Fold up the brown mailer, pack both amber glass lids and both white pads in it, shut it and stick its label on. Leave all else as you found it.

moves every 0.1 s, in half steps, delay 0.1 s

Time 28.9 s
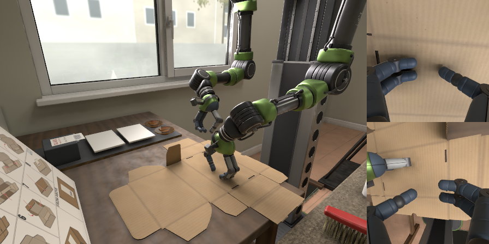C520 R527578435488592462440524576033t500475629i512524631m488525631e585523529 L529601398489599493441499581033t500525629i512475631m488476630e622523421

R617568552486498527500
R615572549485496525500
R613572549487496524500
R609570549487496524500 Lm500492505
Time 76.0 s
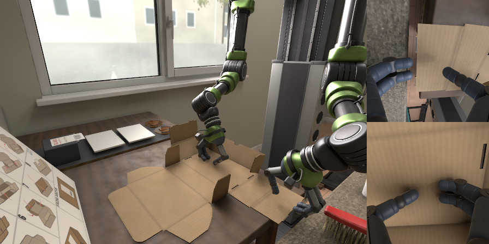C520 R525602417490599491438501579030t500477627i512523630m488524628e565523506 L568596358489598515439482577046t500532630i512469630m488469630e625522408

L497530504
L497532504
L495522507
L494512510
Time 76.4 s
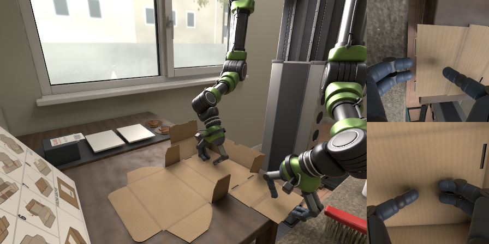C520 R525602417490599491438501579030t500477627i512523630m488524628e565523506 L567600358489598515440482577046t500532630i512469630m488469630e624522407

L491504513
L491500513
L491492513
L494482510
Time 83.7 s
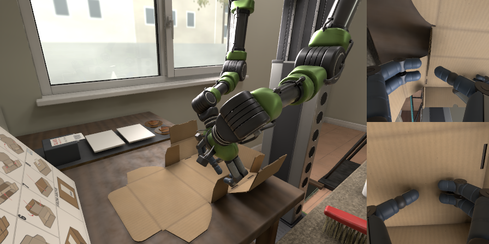C520 R525602418490599491438501579029t500478627i512524630m488524628e565523506 L528585369516597517439496579016t500517630i512483631m488484631e596510396

L499528503t500495500i500505500m500505500
L499516503496500497500t500495500i500505500m500505500
Ri500499500 Lt500495500i500505500m500505500
L501502502497500499500t500495500i500505500m500505500
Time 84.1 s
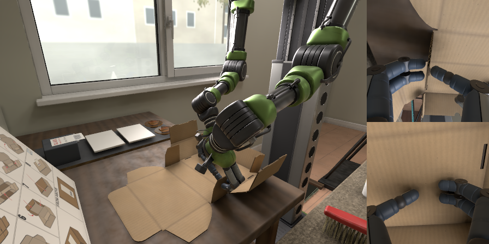C520 R525602418490599491438501579030t500478627i512524630m488524628e565523506 L528590369518597515439500579005t500511630i512489631m488489631e594509396

L501500502497500499500t500495500i500505500m500505500
L501500502496500497500t500497498i500502499m500502499
L501500502496500497500t500490492i500507495m500508495
Ri500501500 Lt500484486i500512491m500513491
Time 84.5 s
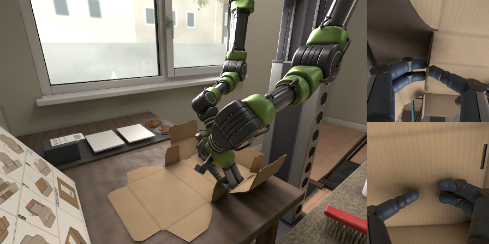C520 R525602418490599491438501579029t500478627i512523630m488524628e565523506 L528590369519597513439501579000t500508630i512492631m488492631e594509397

Lt500483485i500514490m500514490
Lt500483487i500514492m500515491
Lt500484488m500514491
L500496500
Ri500499500
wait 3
L500494500
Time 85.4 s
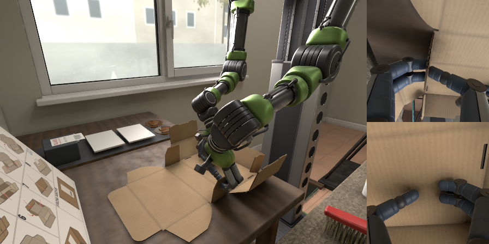C520 R525602418490599491438501579029t500478627i512523630m488524628e565523506 L528590369520597512439502579000t500507628i512493630m488493630e594509397

Ri500501500
hold
L500494500
hold
hold
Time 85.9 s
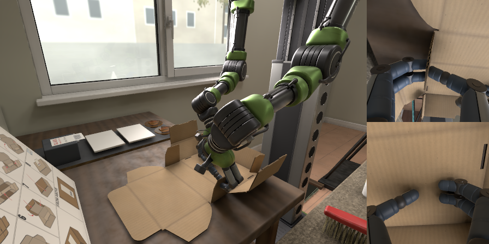C520 R525602417490599491438501579030t500478627i512524630m488524628e565523506 L528590369520597512439502579000t500507628i512493630m488493630e594510397

Ri500499500 L510492515487500504500
L520490528474502510500
L532492538465502515500
L542496540464504518500
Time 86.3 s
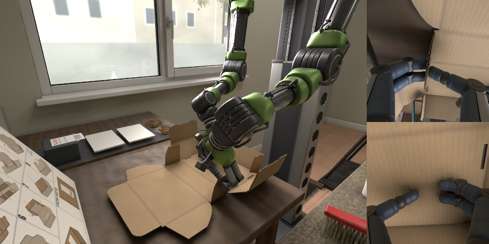C520 R525602418490599491438501579029t500478627i512524630m488524628e565523506 L529589371517599504439507579000t500507628i512493630m488493630e602515404

L546504540465504519500
L548512539468506522500
Ri500501500 L546522540472506525500t500484488i500515490
L546534540476508525500
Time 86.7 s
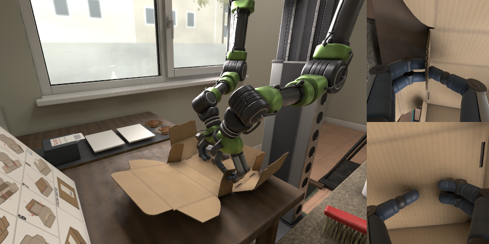C520 R525602418490599491438501578028t500478627i512523630m488524628e565523506 L534589375505599484439515578000t500506628i512491630m488493630e618522416

Rt500497502 L544546536480506523500
L543554533482508522500
L536562529484506521500
L531564523485506519500
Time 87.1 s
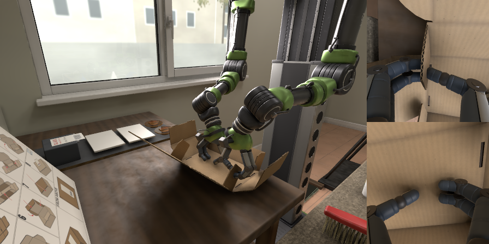C520 R525602418490599491438501578029t500478627i512524630m488523628e565523506 L540591379490595472439517577000t500503623i512489630m488491629e632524424

L520554513
L509540505495504507500t500489494i500518491
L500528500
hold
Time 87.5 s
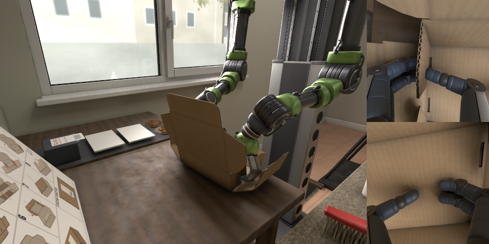C520 R525602418489599491438501578029t500478627i512524630m488523628e565523506 L543596382482592466439517577000t500503622i512489629m488491630e638524428

hold
hold
hold
L501522502503498496500
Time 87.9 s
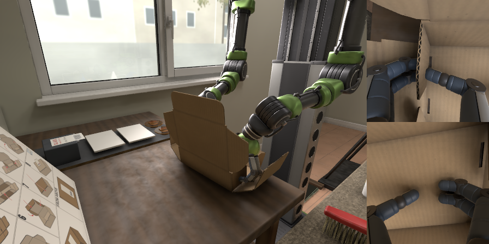C520 R525602418489599491438501578029t500478627i512524630m488523628e565523506 L543597382481592465439517577000t500503622i512489629m488491630e638524428

L507524505503496496500
L512526507503494496500
L516526510503492496500
hold
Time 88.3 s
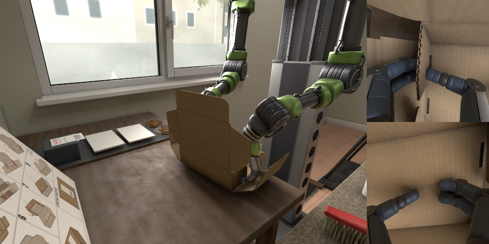C520 R525602418490599491438501579029t500478627i512524630m488523628e565523506 L544598383482592465437517576000t500503623i512490629m488491631e639524428

L511518508
Ri500499500
Rt500498502 Lt500488493i500516493m500516489
L509514505
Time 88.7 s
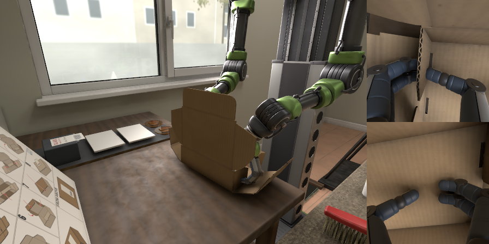C520 R525602418490599491438501578029t500478627i512523630m488523628e565523506 L545599383483592465435517574000t500503623i512490629m488491632e640524429

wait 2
Ri500501500 L509510505
L509506505
Rt500497502
L509506505
Rt500498502
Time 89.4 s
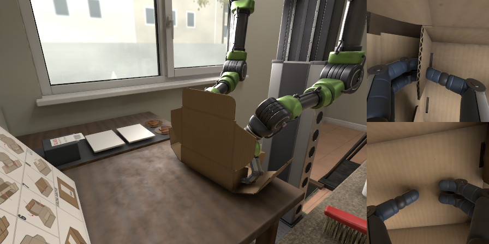C520 R525602418490599491438501578029t500478627i512524630m488523628e565524506 L545598383483592465435517574000t500503624i512490630m488491632e640524429

Ri500499500
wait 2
R501486506499494503500 Lm500517487
R503458510497490504500
R500424513490490512500
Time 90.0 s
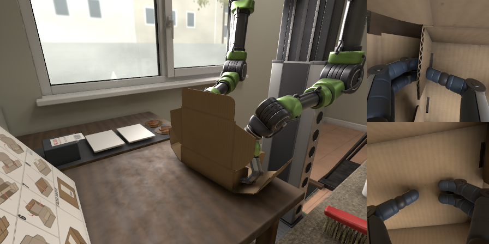C520 R525601418490599491437500578030t500477628i512523630m488524629e566524507 L545598383484592465435517574000t500503624i512490630m488491632e640524429

R496400515482494522500t500498501i500501500
R492394520475496530500
R485400523473498535500
R468416535475498539500
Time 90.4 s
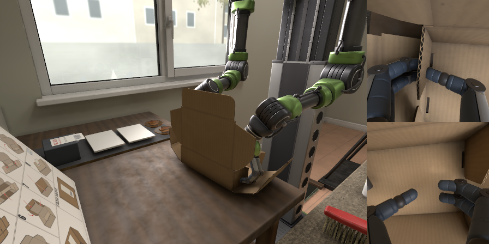C520 R524586420479596481434500575032t500475629i512524630m488524630e572524518 L545598383484592465435517574000t500503624i512490630m488491632e640524429

R452436548478500542500
R437458557479500544500
R431480560479498544500 L506510504502498499500
R439516543476498538500
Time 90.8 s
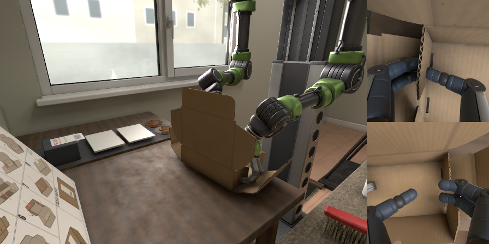C520 R516576427459586469434495575033t500475629i512524630m488524630e580523527 L545598383484592465435517574000t500503624i512490630m488491632e640524429

R451544524476498532500
R469546510482500522500
R484530503
Lt500487491i500515493
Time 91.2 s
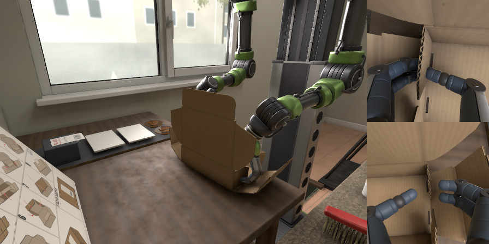C520 R508581431446574459434494575033t500475629i512524630m488524630e584523529 L545598383484592465435517574000t500503624i512490630m488491632e640524429

hold
R503500501498500501500
R503500501
hold
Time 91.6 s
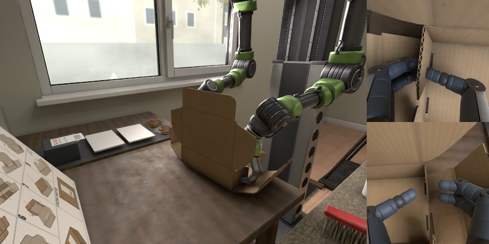C520 R507582431445572458434493575033t500475629i512524630m488524630e584523530 L545598383484592465435517574000t500503624i512490630m488491632e640524429

hold
R500518500498500501500t500504500i500496500m500496500
R497536499497500504500t500505500
R496552497i500495500m500496500
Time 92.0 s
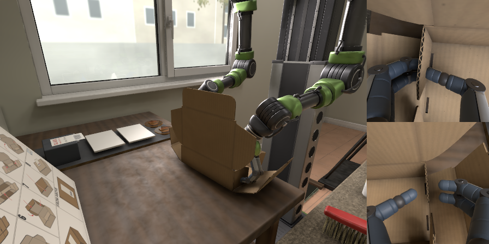C520 R507584431445572457434494575029t500476629i512522630m488523630e583523529 L545598383484592465435517574000t500503624i512490630m488491632e640524429

R496554497495500504500t500505500i500495500m500496500
R498540496497500504500t500505500i500496500m500496500
Rt500505500i500496500m500496500
R502508499t500505500i500495500m500496500
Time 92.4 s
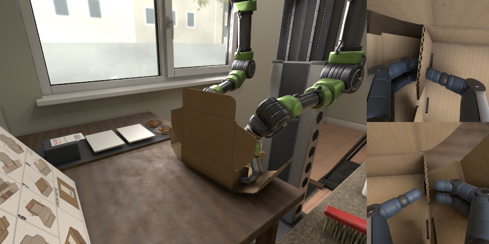C520 R507591430443570456434494575018t500483629i512517630m488518630e582523528 L545598383484592465435517574000t500503624i512490630m488491632e640524429

R502502499t500505500m500496500
R504502498t500505500i500495500m500496500
Rt500505500i500495500m500496500
Rt500505500i500495500m500496500
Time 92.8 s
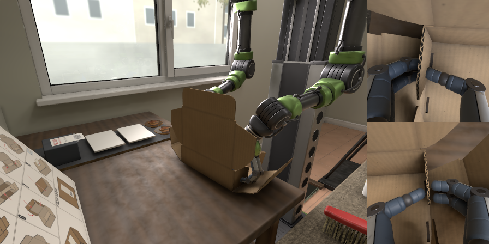C520 R507592430443570456434493575007t500489629i512512630m488513630e582523528 L545598383484592465435517574000t500503624i512490630m488491632e640524429

R502500499t500505500i500495500m500496500
Rt500500501i500501500m500496500 Li500514494m500518486
R502500499t500499500i500501500m500496501
Rt500501499i500499499m500501500
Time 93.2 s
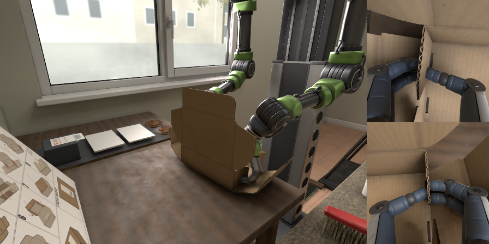C520 R507592430443570456434494575001t500491630i512510631m488509630e582523528 L545598383484592465435517574000t500503624i512490630m488491632e640524429

Rt500509494i500493497m500496497
Rt500515489i500488493m500491493
Rt500518485i500485490m500486491
Rt500516487i500485491
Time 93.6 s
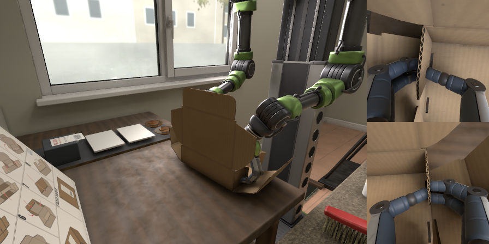C520 R507592430443570456434493575000t500494628i512509630m488508629e582523527 L545598383484592465435517574000t500503624i512490630m488491632e640524429

hold
Rt500515488
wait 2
R503498501500502500500 L503508501501504497500
R504498500500506500500 L496508495501508497500
R505498502500508500500 L491508491502510499500
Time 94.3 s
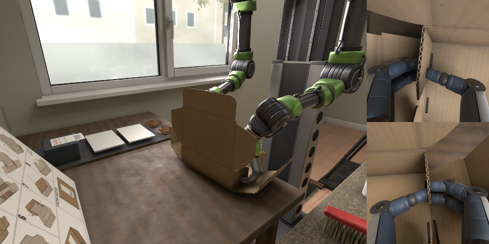C520 R507592430443570457435493576000t500494627i512509630m488508629e582523528 L545598383484592465435517574000t500503624i512490630m488491632e640524429

R505500502500510500500 L485508487502512499500
R503500501500512500500 L484510486504514498500
R504500500498512501500 L481510485504514498500
R502498499498510501500 L483510488502512499500
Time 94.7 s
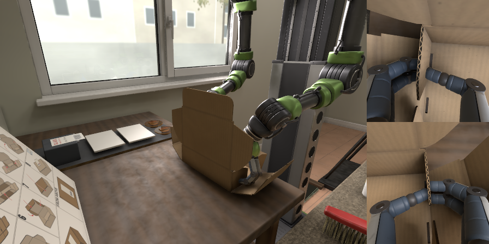C520 R508592430440570460440493579000t500494627i512509630m488508629e582523529 L543598381481592466440517578000t500503624i512490630m488491631e637524427

R502498499
R502498499500504500500t500515489i500485491
L499508498
hold
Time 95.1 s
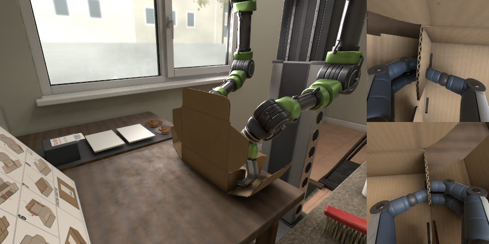C520 R508592430439570463443494582000t500494628i512508630m488508629e582523529 L541598380480592466443517581000t500503623i512490630m488491631e635524426

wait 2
L500508500t500494497i500508498m500510494
L500506500t500501500i500501500m500501500
Li500499500m500499500
L500504500t500502500i500498500m500498500
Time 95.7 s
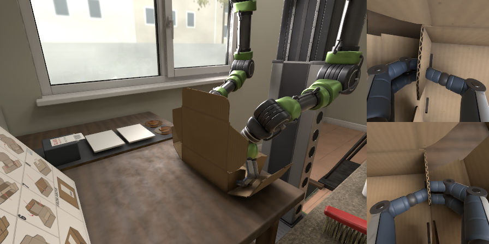C520 R508592430439570463443494582000t500494628i512508630m488508629e582523529 L541598380480592467443517581000t500504624i512489631m488490632e635524426

Lt500503500i500497499m500497499
L504496503t500510502i500493499m500492499
L514478506t500520505i500486500m500485499
Rt500515490i500485490 L526460512t500516504i500490500m500489499
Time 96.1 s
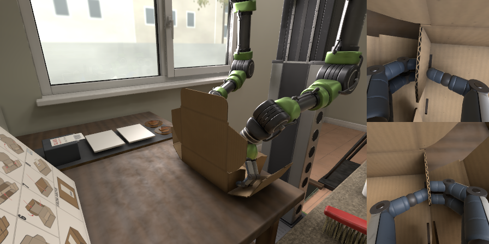C520 R507592430439570463443494582000t500494627i512508630m488508629e582523529 L541598380480592467444517581010t500511625i512484630m488484631e635524427

L541452520501500506500t500510503
L552452528500500513500
L562458536498502523500t500502501
L567462541498502528500
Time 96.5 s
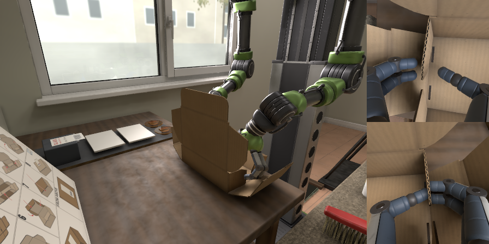C520 R508592430439570463443494582000t500494628i512508630m488508629e582523529 L547591383476592467443514581032t500524629i512476630m488475630e645524433

L570466544497502530500
L568468543496502529500
L549476532497500521500
hold
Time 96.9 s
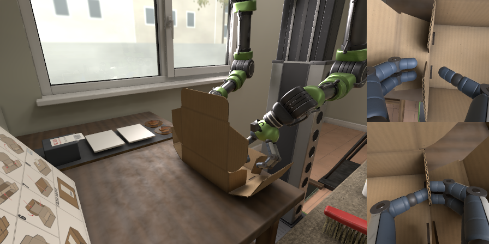C520 R508592430439570463443494582000t500494628i512508630m488508629e582523529 L557586390462586467443506582033t500525629i512476630m488475630e660520443

L510494506
hold
hold
hold
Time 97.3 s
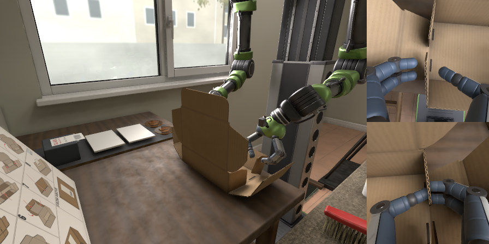C520 R508592430439570463443494582000t500494628i512508630m488508629e582523530 L559584391459585466442505581033t500525629i512476630m488475630e661519445

Rt500514491m500486491
hold
L503504501
hold
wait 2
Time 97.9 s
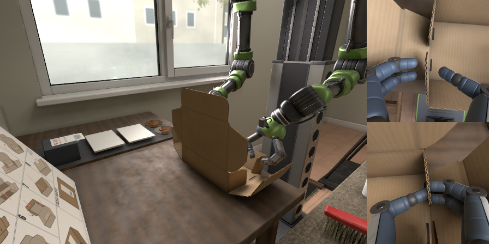C520 R508592430439570463443494582000t500494628i512508630m488508629e582523529 L560585391459585466442505581033t500525629i512476630m488475630e661519445

hold
Lt500495500i500505500m500505500
hold
Li500505500m500505500
Lt500495500i500505500m500505500
Li500505500m500505500
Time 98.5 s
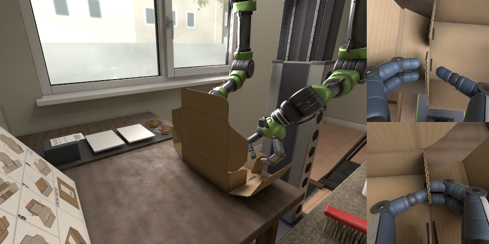C520 R508592430439570463443494582000t500494628i512508630m488508629e582523529 L560585391459585466442505581023t500520629i512481630m488480630e661519445

Lt500496500i500505500m500505500
Ri500484489 Lt500496500i500505500m500505500
Lt500496500i500505500m500505500
Lt500496500i500505500m500505500
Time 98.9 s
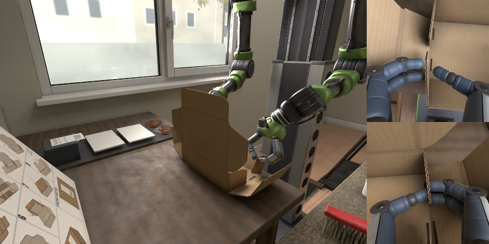C520 R508592430439570463443494582000t500494628i512508630m488508629e582523529 L560585391459585466442505581011t500515629i512487630m488486630e661519445

Lt500496500i500505500m500505500
Lt500496500i500505500m500505500
Lt500496500i500505500m500505500
Lt500500501i500501500m500502500
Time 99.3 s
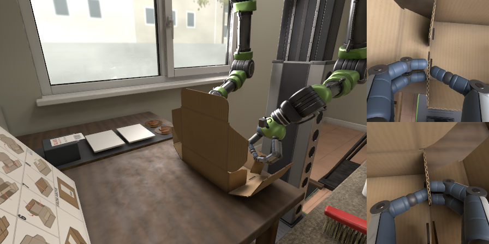C520 R508592430439570463443494582000t500494628i512508630m488508629e582523529 L560585391459585466442505581001t500511629i512492631m488492630e661519445

Lt500497498i500502498m500501499
Lt500494495i500505496m500503497
Lt500491493i500507495m500505496
Lt500492495i500506497
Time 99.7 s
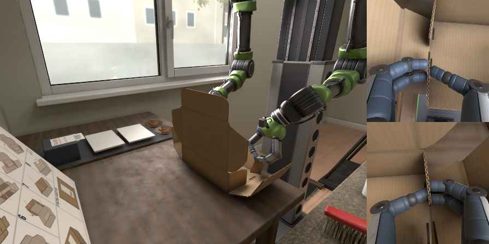C520 R508592430439570463443494582000t500494628i512508630m488508629e582523529 L560585391459585466442505581000t500509628i512493630m488494630e661519445

L499500503i500506497m500505498
hold
Rt500513492i500484488
hold
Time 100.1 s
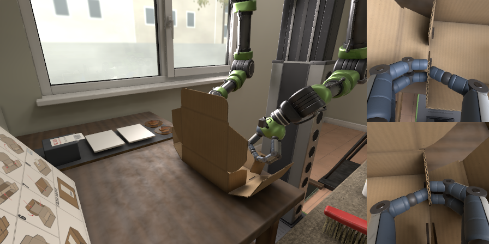C520 R508592430439570463443494582000t500494628i512508630m488508629e582523529 L559585392459585466442505581000t500509628i512493629m488494630e662519445

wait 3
L491504495505500493500
L484510490512500483500
L478516486517500476500
L477518485520498472500
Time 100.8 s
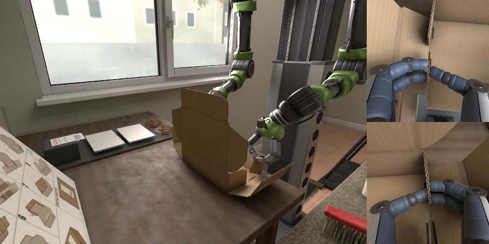C520 R508592430439570463443494582000t500494628i512508630m488508629e582523529 L558586391463588469442505582000t500509628i512493629m488494629e657521442

L477520485521498470500
L478522486521498470500
L480524487520498472500
L482524491517498476500
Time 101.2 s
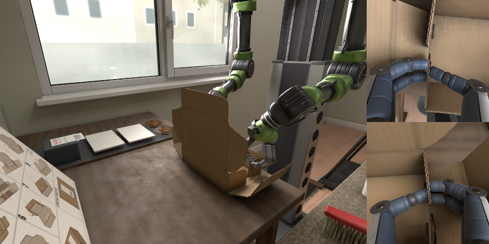C520 R508592430439570463443494582000t500494628i512508630m488508629e582523529 L554589389478595479442505582000t500508628i512493630m488494629e646523434

L488518495512500483500
L495512498506500490500
hold
hold
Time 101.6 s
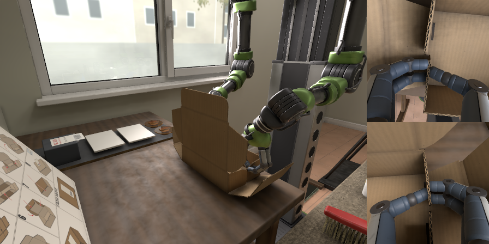C520 R508592430439570463443494582000t500494628i512508630m488508629e582523530 L553591387487598485443505582000t500508627i512493630m488493629e640524430

hold
R500500500495498507500
R502500499489498514500
R502500499485498520500
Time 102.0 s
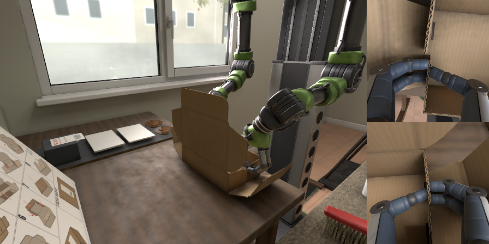C520 R508592430437567461443494582000t500494628i512508630m488508629e582523530 L553591387487598485443505582000t500508627i512493630m488493629e640524430

R502500499485498523500
R502500499487498520500
R503498501488498517500
R503496501491498513500
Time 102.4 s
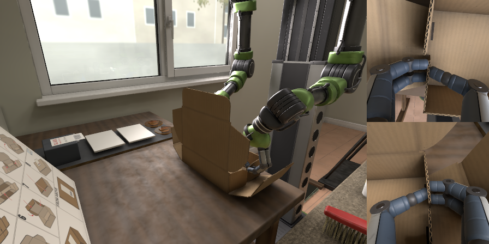C520 R508592430431557456443494582000t500494628i512508630m488508629e583523531 L553591388487598485443505582000t500508627i512493630m488493629e640524430

R503496501491498513500
R502498499493498512500
R503498501493500512500
Lt500494497i500507496m500506497
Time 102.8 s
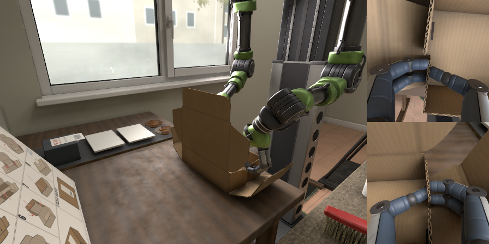C520 R508592430428551453442493581000t500494628i512508630m488508628e583522532 L553591388487598485443505582000t500508627i512493630m488493629e640524430

hold
Rt500514492i500484486
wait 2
R500498500497498504500 L503502501t500496498i500505497m500505498
L503500501t500499499i500502499m500502499
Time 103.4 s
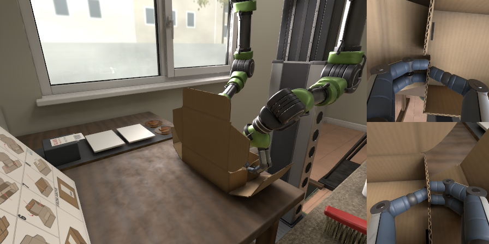C520 R508592430427550453443493582000t500494629i512508630m488508628e583522532 L553591388487598485443505582000t500508627i512493630m488493629e640524430

Lt500501500i500499500m500499500
L501498502t500502500i500498500m500498500
Lt500503500i500497500m500497500
L501492502t500504500i500496500m500496500
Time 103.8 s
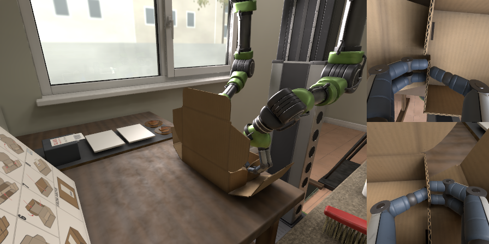C520 R508592430428550453442493581000t500494629i512508630m488508628e583522532 L553591388487598485442505582002t500511628i512491630m488491629e640524430

L504474503t500512501i500487500m500487501
L504454505t500520501i500480500m500480501
L504440505501500502500t500516501i500482500m500482501
L500430504502500504500t500510501
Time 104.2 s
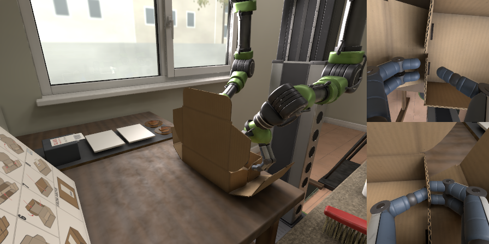C520 R508592430428550453442493581000t500494629i512508630m488508628e583522532 L553586388487598485443505582037t500528629i512474630m488474630e641524431

L486414503505500511500i500495500
L474398497509500518500
L473392477512500525500
L484400454513500527500
